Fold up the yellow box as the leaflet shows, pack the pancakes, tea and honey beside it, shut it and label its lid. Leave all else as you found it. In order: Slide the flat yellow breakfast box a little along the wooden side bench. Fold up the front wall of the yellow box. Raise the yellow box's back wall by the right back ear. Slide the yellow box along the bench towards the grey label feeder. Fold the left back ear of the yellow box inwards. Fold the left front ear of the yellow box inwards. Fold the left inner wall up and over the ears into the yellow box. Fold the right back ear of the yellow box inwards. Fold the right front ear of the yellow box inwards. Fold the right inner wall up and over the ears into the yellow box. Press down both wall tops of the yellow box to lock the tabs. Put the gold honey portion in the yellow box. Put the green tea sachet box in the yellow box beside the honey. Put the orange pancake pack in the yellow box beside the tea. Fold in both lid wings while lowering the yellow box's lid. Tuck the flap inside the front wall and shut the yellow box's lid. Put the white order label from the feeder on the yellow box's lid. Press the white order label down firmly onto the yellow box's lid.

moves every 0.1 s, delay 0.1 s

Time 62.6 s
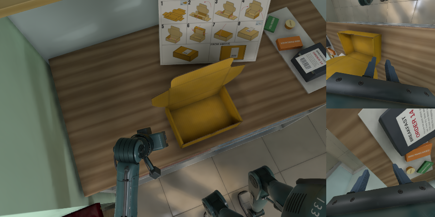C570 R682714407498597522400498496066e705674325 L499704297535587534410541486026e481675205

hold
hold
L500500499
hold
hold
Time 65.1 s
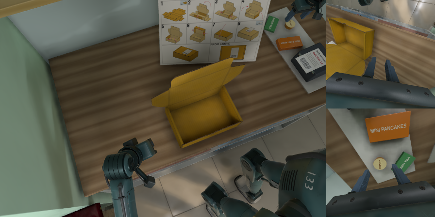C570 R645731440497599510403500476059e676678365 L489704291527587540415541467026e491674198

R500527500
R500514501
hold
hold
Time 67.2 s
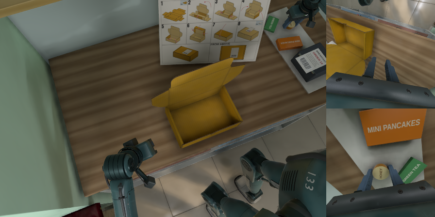C570 R645740439498599510403500476043e675682364 L489704291527587540415541467026e491674198

hold
R500477500
R500455500
R499446499
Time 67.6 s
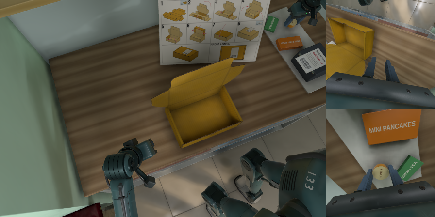C570 R645733440497599510403500476043e675681364 L489704291527587540415541467026e491674198

R497450495
R489461483500498500500e514486497
R480473470501495500500e521493493
R474486461501494501500
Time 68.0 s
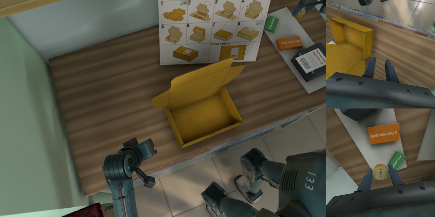C570 R642714434497599511404500474043e679674365 L489704291527587540415541467026e491674198

R472494457500494501500
R471498456500493501500
R470498456501493501500
R470498456501494501500
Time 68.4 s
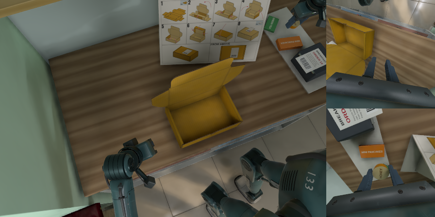C570 R630711416495599512407500464043e687674361 L489704291527587540415541467026e491675198

R470498456500494501500
R470498456500493501500
R470498456500493501500
R470498456501493501500
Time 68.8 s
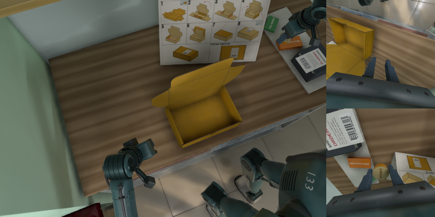C570 R618710397493599514411500455043e688676361 L489704291527587540415541467026e491675198

R470498456501493500500e486504506
R470499457500493501500
R470499457500492501500
R470500457501491501500
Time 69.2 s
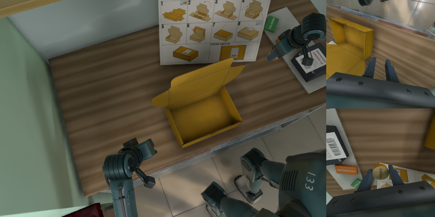C570 R605709378491599514416500446043e682678363 L489704291527587540415541467026e491675198

R469500457501491502500e474504508
R469501457501490503500e473499508
R469502457501489503500e471497508
R469502458501489502500e465498507
